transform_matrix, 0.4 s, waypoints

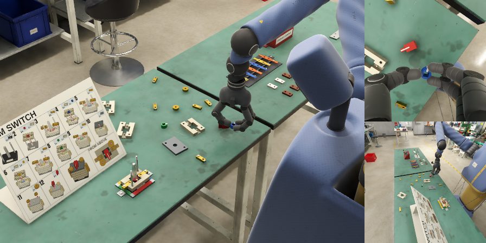R 545 -217 49, 0 0 -100, -88 -48 0, 10, tips 0 -18 158, 15 14 160, -15 14 160. Base. Camera -404 939 1236, 57 -54 -62, -69 -72 0
matrix: 0.484 -0.875 0.004 0.545 -0.875 -0.484 0.004 -0.217 -0.002 -0.005 -1.000 0.049; gripper: 0.010; thumb: 0.000 -0.018 0.158; index: 0.015 0.014 0.160; middle: -0.015 0.014 0.160
base: 0.000 0.000 0.000

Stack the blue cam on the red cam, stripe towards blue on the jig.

matrix: 0.527 -0.850 0.000 0.558 -0.850 -0.527 -0.002 -0.121 0.002 0.001 -1.000 0.114; gripper: 0.000; thumb: 0.000 -0.014 0.156; index: 0.015 0.009 0.157; middle: -0.015 0.010 0.158
